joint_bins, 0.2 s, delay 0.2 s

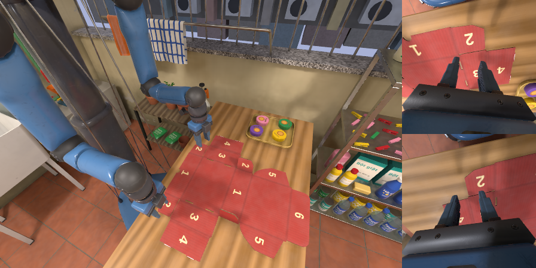R joints 5 -12 118 7 -104 -3, 371 -216 967, 6 11 -99, 0 99 11, 40. L joints -20 -7 117 -1 -105 -2, 389 111 981, 9 -1 -100, 36 93 2, 40. Torso joints 830. Base. Camera 631 -379 1574, -32 63 -71, 91 41 -5

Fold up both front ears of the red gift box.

126 129 120 129 132 130 109 142 126 117 138 134 138 108 128 128 128 128
